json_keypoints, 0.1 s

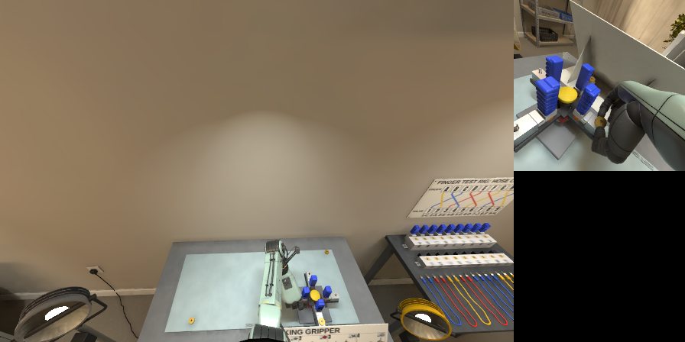R 461 -139 109, 6 -16 -98, -94 -34 0, 8, tips 18 37 130, 26 73 130, 8 54 89, -13 49 79. Base. Camera 117 6 1071, 80 5 -60, 7 -100 0
{"arm": {"points": [454.1, -119.2, 227.2, 473.7, -134.3, 108.9, 447.8, -143.6, 109.0], "thumb": [17.7, 36.5, 129.8], "index": [26.2, 72.9, 130.3], "middle": [8.3, 53.5, 89.0], "ring": [-13.5, 48.9, 79.2]}, "base": [0.0, 0.0, 0.000]}

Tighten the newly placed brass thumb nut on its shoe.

{"arm": {"points": [453.9, -120.2, 227.5, 470.0, -136.4, 109.3, 451.2, -143.1, 109.3], "thumb": [22.6, 37.5, 128.4], "index": [24.4, 71.8, 130.0], "middle": [8.3, 53.5, 89.1], "ring": [-13.4, 48.9, 78.5]}, "base": [0.1, 0.0, 0.000]}
